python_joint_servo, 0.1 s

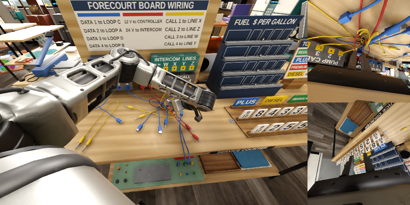R joints 104 85 -93 129 69 -70 48, 445 -330 241, 64 0 -77, 0 100 0, 27. L joints 86 17 -110 88 53 -105 136, 515 185 84, 35 68 -64, -89 46 0, 13. Torso joints 446. Base. Head 32 43. Camera 111 43 474, 62 38 -68, 52 -85 0
right.servo_j([1.811, 1.480, -1.615, 2.255, 1.208, -1.220, 0.842])
right.gripper.move(0.027)
left.servo_j([1.508, 0.299, -1.923, 1.530, 0.920, -1.839, 2.380])
left.gripper.move(0.013)
torso.move(0.446)
base.move(0.000, 0.000, 0.000)
head.move(0.551, 0.750)

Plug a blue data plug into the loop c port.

left.servo_j([1.516, 0.310, -1.916, 1.552, 0.915, -1.842, 2.393])
left.gripper.move(0.000)
head.move(0.549, 0.750)
